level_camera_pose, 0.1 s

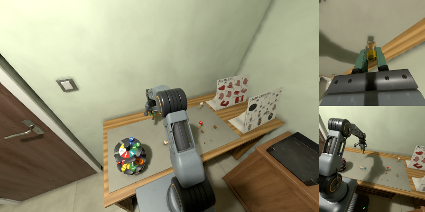R -49 607 596, 0 100 1, -98 0 21, 24. Base. Camera 764, 0 66 75, 100 0 0
R488652399500600501402500521024 B500500500

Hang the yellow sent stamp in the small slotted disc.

R476647390500600501400500498000
